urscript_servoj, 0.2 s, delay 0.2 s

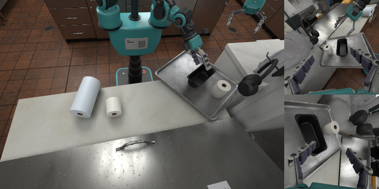R joints -44 30 137 1 45 127, 523 301 173, 51 50 -70, 83 -5 56, 101. L joints 70 25 128 59 105 72, 384 520 276, 69 -53 -50, -66 -74 -14, 116. Torso joints 256. Camera 962 -101 684, -50 10 -86, 14 99 4
servoj([-0.7679, 0.5304, 2.3856, 0.0089, 0.7791, 2.2178]) # right
rq_move(33) # right
servoj([1.2152, 0.4334, 2.2420, 1.0325, 1.8245, 1.2607]) # left
rq_move(0) # left
set_torso([0.256])

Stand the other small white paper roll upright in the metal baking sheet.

servoj([-0.7068, 0.4051, 2.5021, -0.0674, 0.7923, 1.8997]) # right
servoj([1.2148, 0.4335, 2.2417, 1.0317, 1.8233, 1.2609]) # left
